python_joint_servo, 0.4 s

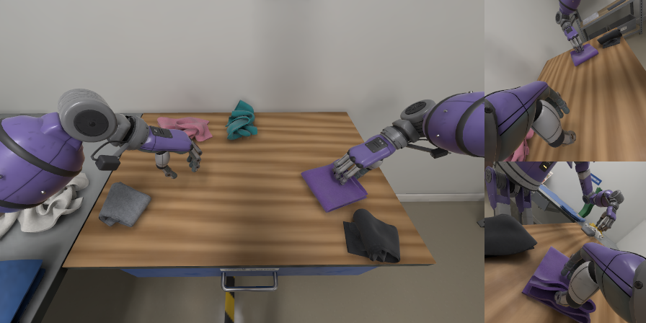R joints -68 134 52 50 161 -81 -127, 491 -313 837, -5 17 -98, -30 94 18, 32, tips 15 23 124, 21 70 125, 4 70 125, -12 71 121. L joints 64 53 -39 117 74 -71 -12, 458 146 922, 0 0 -100, -51 86 0, 35, tips 15 -22 124, 21 -72 125, 4 -71 126, -12 -72 122. Torso joints 425. Base. Head 0 50. Camera 166 0 1302, 64 0 -77, 0 -100 0
right.servo_j([-1.179, 2.339, 0.904, 0.874, 2.812, -1.422, -2.214])
right.gripper.move(0.032)
right.move_thumb(0.015, 0.023, 0.124)
right.move_index(0.021, 0.070, 0.125)
right.move_middle(0.004, 0.070, 0.125)
right.move_ring(-0.012, 0.071, 0.121)
left.servo_j([1.126, 0.920, -0.673, 2.048, 1.294, -1.242, -0.217])
left.gripper.move(0.035)
left.move_thumb(0.015, -0.022, 0.124)
left.move_index(0.021, -0.072, 0.125)
left.move_middle(0.004, -0.071, 0.126)
left.move_ring(-0.012, -0.072, 0.122)
torso.move(0.425)
base.move(0.000, 0.000, 0.000)
head.move(-0.001, 0.871)

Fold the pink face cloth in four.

right.servo_j([-1.152, 2.336, 0.887, 0.862, 2.772, -1.414, -2.209])
right.move_thumb(0.015, 0.022, 0.124)
right.move_index(0.021, 0.071, 0.125)
left.move_index(0.021, -0.072, 0.126)
head.move(-0.002, 0.868)
